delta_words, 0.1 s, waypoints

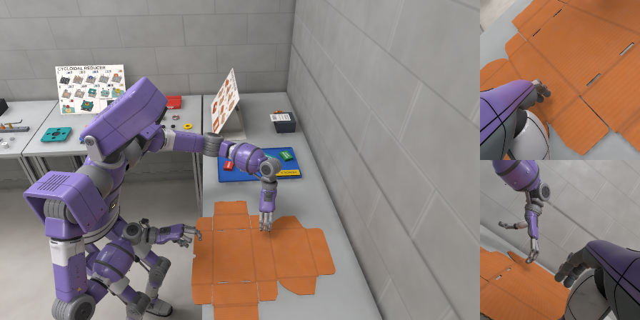R -180 1029 791, 67 74 4, 74 -67 5, 57, tips 15 11 124, 24 83 126, 6 83 125, -10 40 66. L 107 1046 954, 3 95 30, 10 -31 95, 96, tips 15 36 106, 21 -129 107, 4 -130 108, -13 -131 105. Base. Camera 1093, 0 62 78, 100 0 0

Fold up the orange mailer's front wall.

R left 15 down 3 away 17 tipright 3 open 1t500500500i500500500m500500500r500500501 L left 1 away 1 tipaway 0t499500500i500500500m501501501r500501500 B500500500
